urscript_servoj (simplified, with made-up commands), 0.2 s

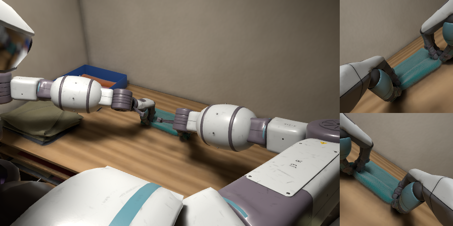R joints 106 40 -113 108 26 -56 94, 756 -84 37, 20 5 -98, 98 7 21, 0, tips 22 45 153, 30 66 155, 6 65 155. L joints 87 45 -88 107 26 -56 72, 766 98 36, 21 -6 -98, -96 15 -22, 2, tips 22 -43 153, 30 -66 154, 6 -65 155. Torso joints 517. Base. Camera 18 -248 683, 77 24 -58, 36 -93 9
right: servoj([1.8560, 0.7008, -1.9797, 1.8909, 0.4572, -0.9755, 1.6418])
right: rq_move(255)
right: set_thumb([0.022, 0.045, 0.153])
right: set_index([0.030, 0.066, 0.155])
right: set_middle([0.006, 0.065, 0.155])
left: servoj([1.5194, 0.7829, -1.5436, 1.8653, 0.4546, -0.9848, 1.2571])
left: rq_move(251)
left: set_thumb([0.022, -0.043, 0.153])
left: set_index([0.030, -0.066, 0.154])
left: set_middle([0.006, -0.065, 0.155])
set_torso([0.517])
set_base([0.000, 0.000, 0.0000])

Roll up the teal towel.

right: servoj([1.8626, 0.6986, -1.9805, 1.8845, 0.4825, -0.9699, 1.6281])
right: set_thumb([0.023, 0.058, 0.149])
right: set_index([0.029, 0.058, 0.152])
right: set_middle([0.006, 0.062, 0.153])
left: servoj([1.5291, 0.7773, -1.5454, 1.8562, 0.4839, -0.9898, 1.2410])
left: rq_move(255)
left: set_thumb([0.023, -0.054, 0.150])
left: set_index([0.030, -0.060, 0.152])
left: set_middle([0.006, -0.061, 0.153])
set_base([0.000, 0.000, -0.0002])
